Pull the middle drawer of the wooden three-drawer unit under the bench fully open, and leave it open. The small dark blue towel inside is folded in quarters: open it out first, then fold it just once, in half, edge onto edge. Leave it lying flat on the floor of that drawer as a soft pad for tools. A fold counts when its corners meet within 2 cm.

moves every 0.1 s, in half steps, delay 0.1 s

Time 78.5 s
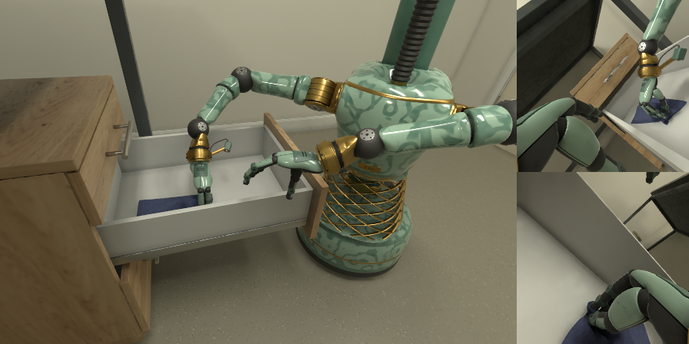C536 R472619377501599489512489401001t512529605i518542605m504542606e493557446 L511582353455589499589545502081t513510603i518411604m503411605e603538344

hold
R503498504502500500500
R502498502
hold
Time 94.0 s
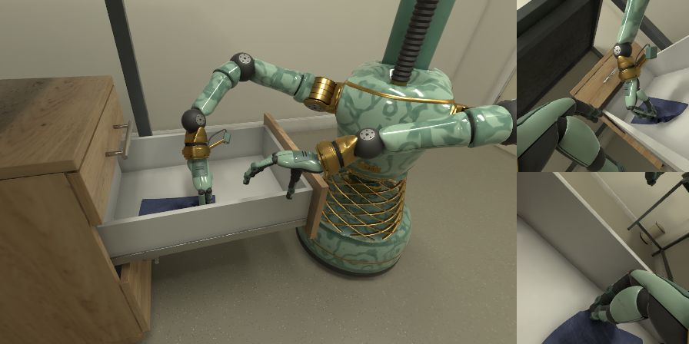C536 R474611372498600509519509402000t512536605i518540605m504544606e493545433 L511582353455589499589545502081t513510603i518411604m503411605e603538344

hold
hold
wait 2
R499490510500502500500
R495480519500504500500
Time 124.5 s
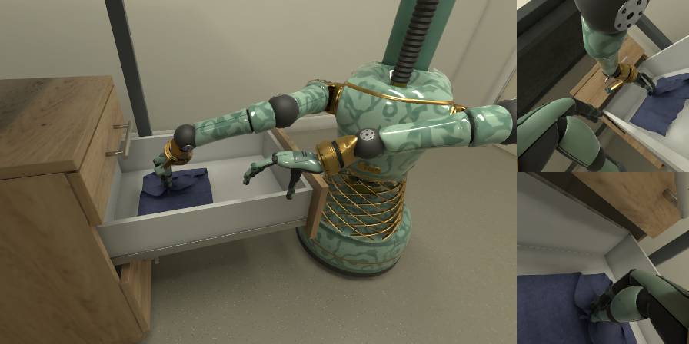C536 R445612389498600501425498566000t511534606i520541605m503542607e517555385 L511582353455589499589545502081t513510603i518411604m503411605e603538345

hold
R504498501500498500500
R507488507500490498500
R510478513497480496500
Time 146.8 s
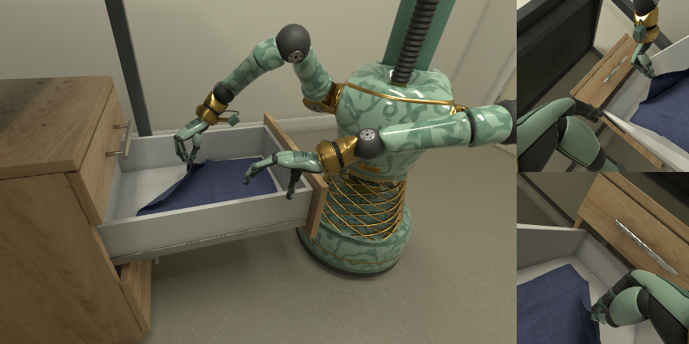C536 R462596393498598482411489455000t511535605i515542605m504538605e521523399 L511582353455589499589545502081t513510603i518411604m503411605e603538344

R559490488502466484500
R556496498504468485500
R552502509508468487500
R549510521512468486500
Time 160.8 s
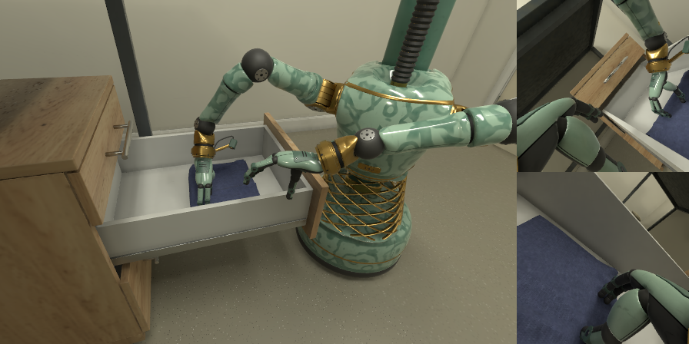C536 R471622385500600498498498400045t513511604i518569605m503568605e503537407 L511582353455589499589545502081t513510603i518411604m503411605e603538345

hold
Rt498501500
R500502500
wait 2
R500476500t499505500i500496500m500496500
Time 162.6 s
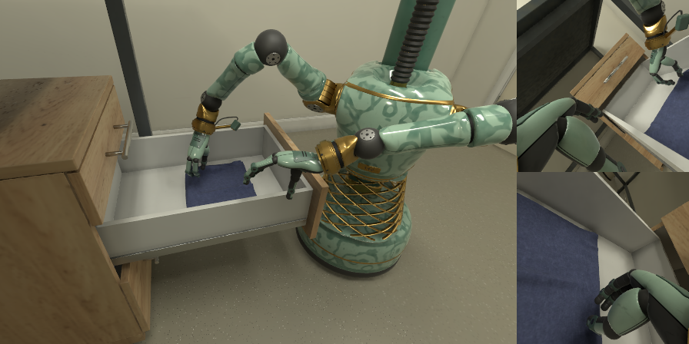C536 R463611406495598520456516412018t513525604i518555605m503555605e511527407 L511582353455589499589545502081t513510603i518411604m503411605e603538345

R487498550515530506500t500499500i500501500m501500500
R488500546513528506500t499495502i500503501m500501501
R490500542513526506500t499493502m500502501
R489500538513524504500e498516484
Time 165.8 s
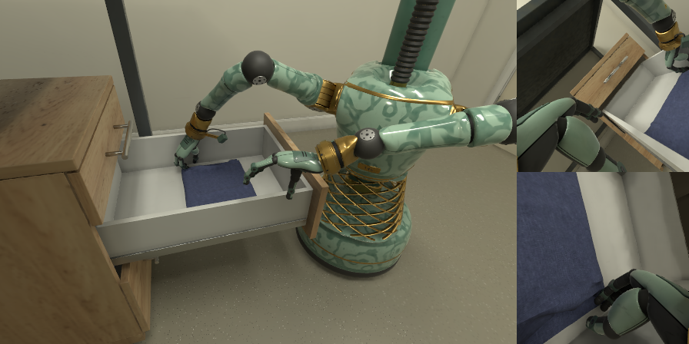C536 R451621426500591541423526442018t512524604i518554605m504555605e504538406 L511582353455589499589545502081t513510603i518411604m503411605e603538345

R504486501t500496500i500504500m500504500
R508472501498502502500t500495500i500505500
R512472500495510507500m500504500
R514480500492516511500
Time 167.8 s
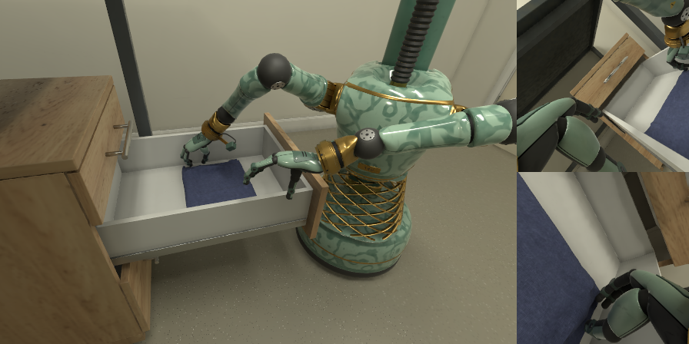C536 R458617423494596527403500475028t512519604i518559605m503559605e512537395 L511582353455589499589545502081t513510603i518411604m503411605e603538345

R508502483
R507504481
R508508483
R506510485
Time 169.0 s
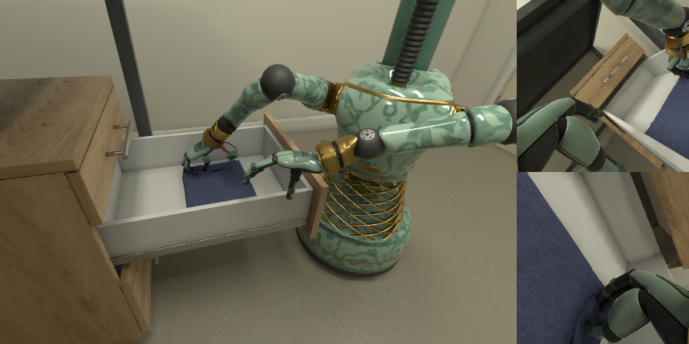C536 R459621420494596527403500476028t512519604i518559605m503559605e514541391 L511582353455589499589545502081t513510603i518411604m503411605e603538345

R495498523e482498517
R495498521
R496498515
R497498510
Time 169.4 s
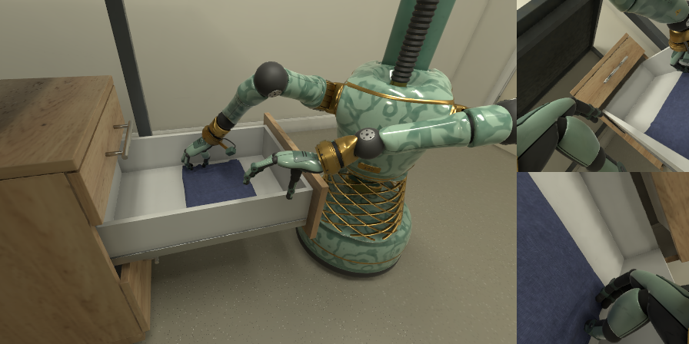C536 R457621424494596527403500476028t512519604i518559605m503559605e511541395 L511582353455589499589545502081t513510603i518411604m503411605e603538344

R499498506
hold
hold
R502482500t500496500i500504500m500504500
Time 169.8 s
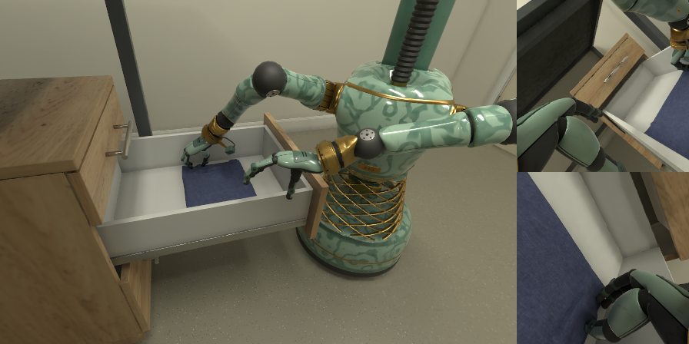C536 R457621425494596527403500476028t512519604i518559605m503559605e510541395 L511582353455589499589545502081t513510603i518411604m503411605e603538344

R502462500500498500500t500489500i500511500m500511500
R506450499500496498500
R514448500499492492500i500507500
R522456497500484486500
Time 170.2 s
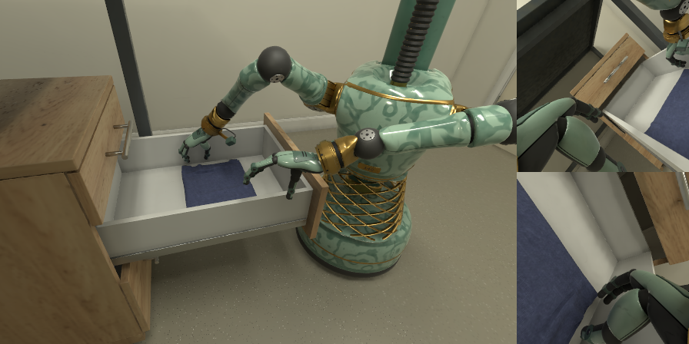C536 R458613425495596527404502474046t512510604i518569605m503569606e512534398 L511582353455589499589545502081t513510603i518411604m503411605e603538344

R529466494499476482500e512434571
R533470491497472480500e512440583
R533472491497472480500e515460561
R531472494499472482500e518482514
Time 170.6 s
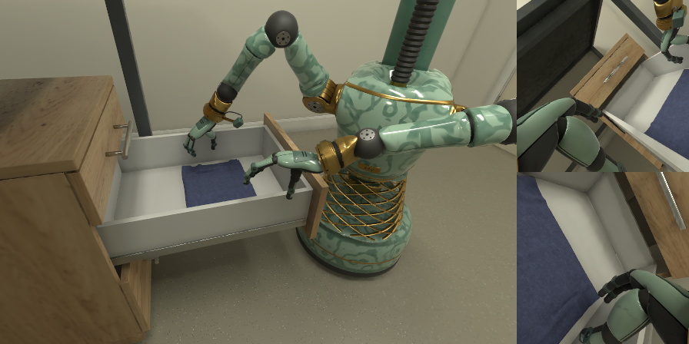C536 R464605423503597525411514456049t512509604i518570605m503570606e516519412 L511582353455589499589545502081t513510603i518411604m503411605e603538345

R533472493499472480500
R533476493499474480500
R532478495499478482500
R526480496500480484500
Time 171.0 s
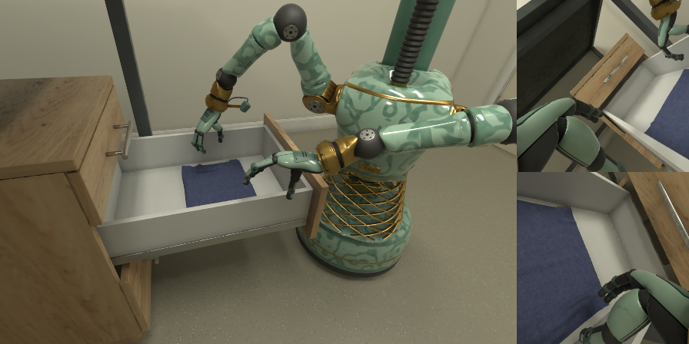C536 R471599422512596526424525440049t512509604i518570605m503570606e520516413 L511582353455589499589545502081t513510603i518411604m503411605e603538345

R522482497500484486500
R514490498501490492500
hold
hold
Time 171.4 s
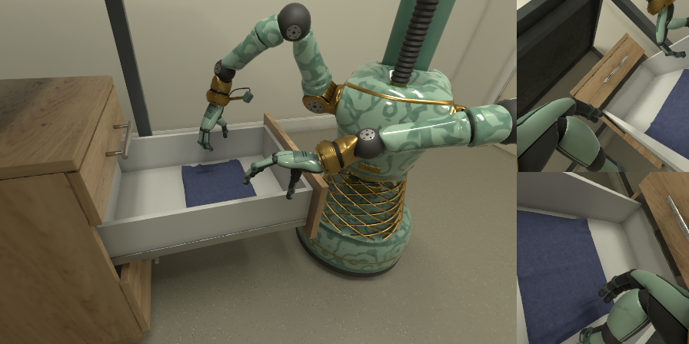C536 R475596421517595527433531433049t512509604i518570605m503570606e522515412 L511582353455589499589545502081t513510603i518411604m503411605e603538345

R505478505496502501500t500496500i500503500m500504500 L517496492502492498500
R512456510t500488500i500512500m500512500 L534492481501484496500
R516440516494504501500t500481499i500517499m500518500 L547486473501476496500
R517434522492504501500i500514499 L554486468503472493500
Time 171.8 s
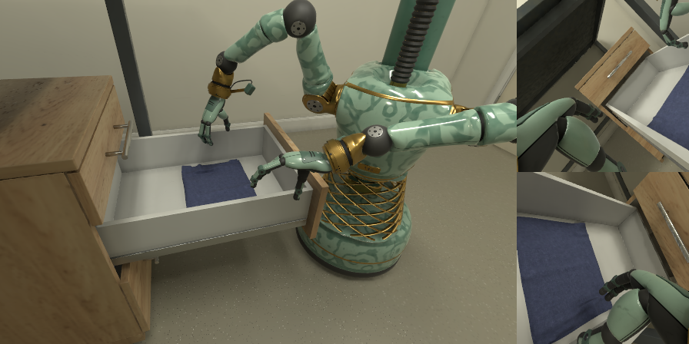C536 R477590423517595525432530433064t512501605i518578606m503578606e525513413 L516581350457590496590543510081t513510603i518411604m503411605e606537344

R519438536492504501500i500508499e523486509 L558486466503470492500
R519448548494504501500e510494503 L558486466503468490500
R518460556494504501500e499498506 L554486466503470490500
R517472562494504503500e489502510 L550486469501474492500
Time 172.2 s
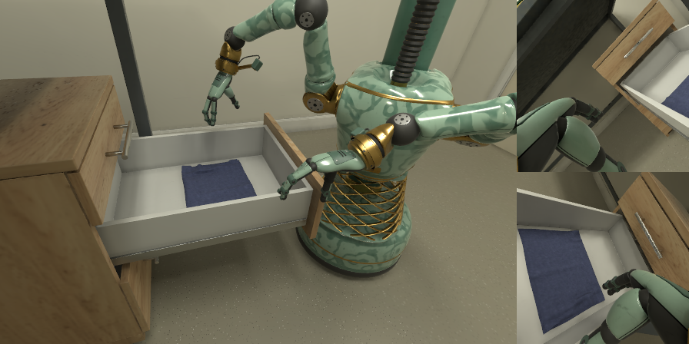C536 R480577431517597519430525433081t512489603i518588605m503589606e531510415 L528578342465593489587537532081t513510603i518411604m503411605e616531343

R516480558494504503500m500501500e486502512 L545488473501476494500
R513482549496504501500e484502512 L539490476501478494500
R510484541498502500500e483504508 L531492479501484494500
R508490531498502500500e484506504 L524494486501488496500
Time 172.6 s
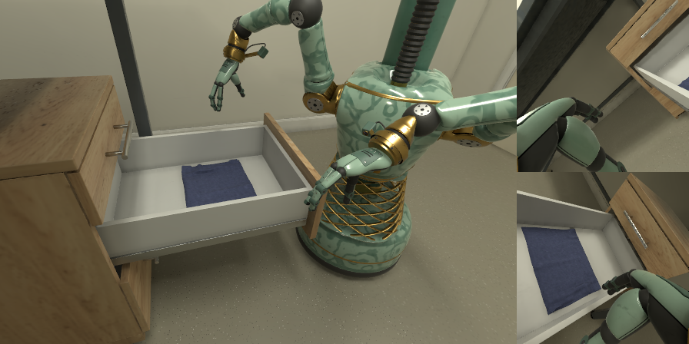C536 R483572443516598514428521434081t512489603i518588605m503590606e528510418 L538575336471595484582533547081t513510603i518411604m503411605e622527344

R506494517e490504501 L515498492
Re496502499
hold
L500500502
hold
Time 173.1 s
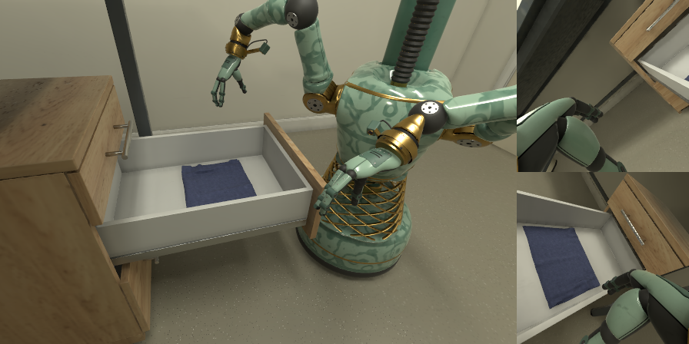C536 R484571446516598513427520435081t512489603i518588605m503590606e526511419 L540575334473595484581531550081t513510603i518411604m503411605e624526345

hold
hold
hold
hold
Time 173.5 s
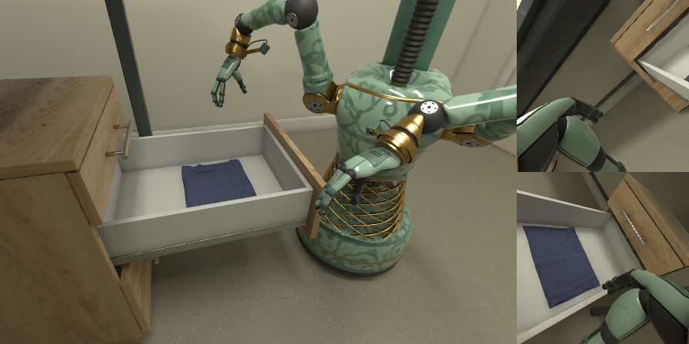C536 R484571446516598513427520435081t512489603i518588605m503590606e526511419 L540575334473595484581531550081t513510603i518411604m503411605e624526345

hold
hold
hold
hold
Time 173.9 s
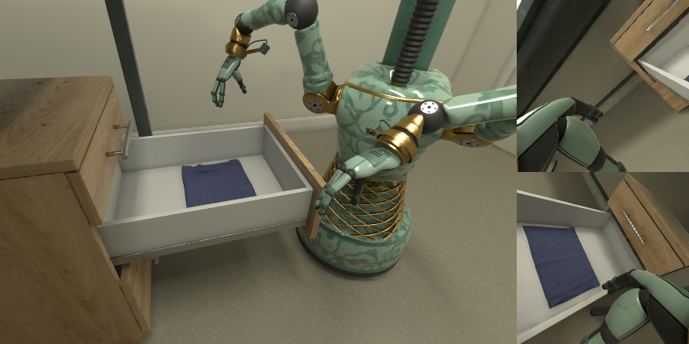C536 R484571446516598513427520435081t512489603i518588605m503590606e526511419 L540575334473595484581531550081t513510603i518411604m503411605e624526345

done
